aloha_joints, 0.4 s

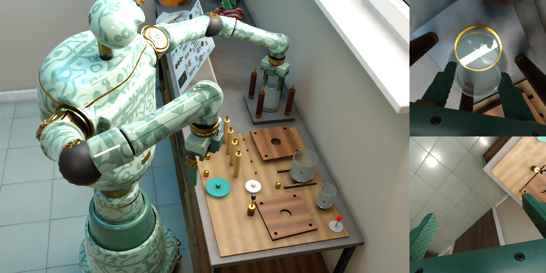R joints 132 37 -102 97 -101 122 -164, 430 -180 489, 0 0 -100, 0 100 0, 110. L joints 61 75 -71 57 116 -88 -94, 396 654 140, 1 0 -100, 98 -18 1, 54. Torso joints 401. Base. Camera 711 -864 1314, -27 66 -70, 91 41 3
[1.060, 1.306, -1.241, 0.997, 2.028, -1.528, -1.639, 0.49, 2.312, 0.651, -1.778, 1.687, -1.767, 2.129, -2.856, 1.00, 0.401, 0.000, 0.000, 0.000]

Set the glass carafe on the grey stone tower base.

[1.052, 1.296, -1.242, 0.986, 2.024, -1.517, -1.646, 0.40, 2.313, 0.652, -1.778, 1.687, -1.767, 2.129, -2.856, 1.00, 0.401, 0.000, 0.000, 0.000]
